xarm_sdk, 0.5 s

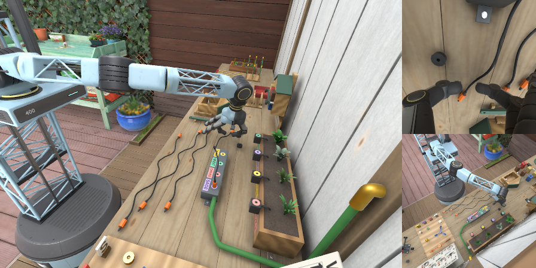R 929 328 32, -8 20 -98, -99 -11 6, 25, tips 0 -26 158, 30 125 157, 0 23 160, -30 125 157. Camera 1020 -503 586, -23 79 -56, 95 31 5
arm.set_servo_cartesian([928.5, 327.9, 32.1, 176.6, 11.7, -84.4])
arm.set_gripper_position(141)
arm.move_thumb(0.0, -25.6, 157.8)
arm.move_index(30.3, 125.0, 156.6)
arm.move_middle(0.0, 23.0, 160.2)
arm.move_ring(-30.3, 124.6, 156.9)

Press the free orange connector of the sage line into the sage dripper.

arm.set_servo_cartesian([910.9, 364.3, 50.2, 176.6, 23.8, -84.4])
arm.set_gripper_position(140)
arm.move_thumb(0.0, -25.8, 157.9)
arm.move_index(30.3, 125.3, 156.2)
arm.move_middle(0.0, 23.4, 160.2)
arm.move_ring(-30.3, 124.7, 156.9)
